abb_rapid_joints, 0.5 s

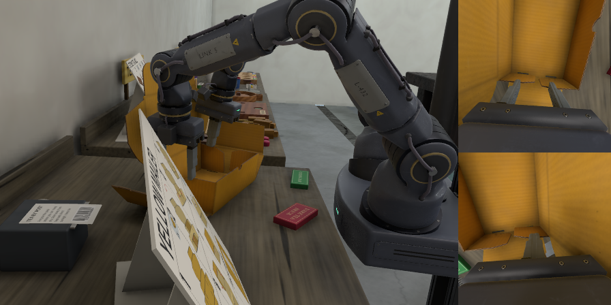R joints -20 40 6 90 -35 56 -31, 517 -58 88, 17 -4 -98, 95 -25 17, 0. L joints 11 39 22 81 -29 67 -82, 537 189 87, -1 -12 -99, -98 22 -2, 59. Torso joints 415. Base. Camera 284 1014 394, 16 -94 -29, -98 -18 5
T_ROB_R: MoveAbsJ [-19.6,39.7,6.4,89.7,-34.9,56.1,-31.3], vmax, fine, tool0;
T_ROB_R: g_MoveTo 0.0;
T_ROB_L: MoveAbsJ [10.6,38.9,22.2,81.4,-29.3,67.2,-82.2], vmax, fine, tool0;
T_ROB_L: g_MoveTo 58.9;
Set_torso [415.3];
Set_base [0.0,0.0,0.0];

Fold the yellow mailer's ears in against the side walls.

T_ROB_R: MoveAbsJ [-20.4,38.2,6.6,90.0,-34.1,58.0,-30.5], vmax, fine, tool0;
T_ROB_L: MoveAbsJ [10.8,39.4,22.2,81.8,-29.3,66.9,-82.7], vmax, fine, tool0;
T_ROB_L: g_MoveTo 55.0;
Set_base [0.1,0.1,0.0];
